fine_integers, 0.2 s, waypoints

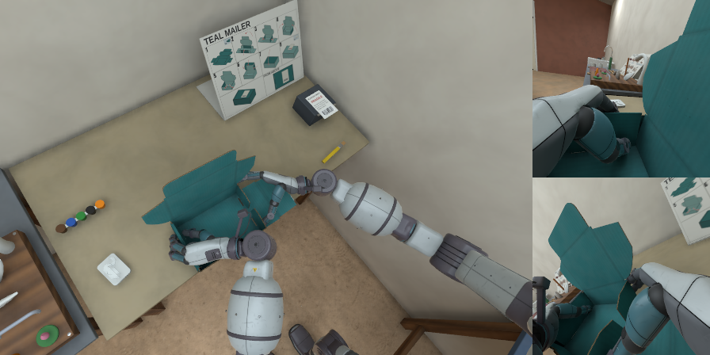R 639 -95 54, -6 92 -38, 99 10 8, 119, tips 21 -19 147, 30 140 146, 6 136 150. L 676 131 40, 72 17 -67, 2 -97 -23, 15, tips 23 -41 152, 30 -77 155, 7 -75 154. Base. Camera 456 173 950, 22 -37 -90, -62 -76 16
63940,-9521,5418,-13770,-16039,-10166,11900,2087,-1920,14742,2960,14032,14639,604,13575,15038,67646,13117,3977,-26798,1098,-11537,1528,2339,-4071,15215,3013,-7749,15466,672,-7529,15352,0,0,0

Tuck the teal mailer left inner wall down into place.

63876,-9511,5299,-13776,-16020,-10137,11900,2147,-1732,14794,2960,13725,14784,604,13380,15135,67599,13122,3825,-26786,1078,-11524,1669,2189,-3977,15266,3011,-7620,15406,624,-7594,15386,-7,-2,0
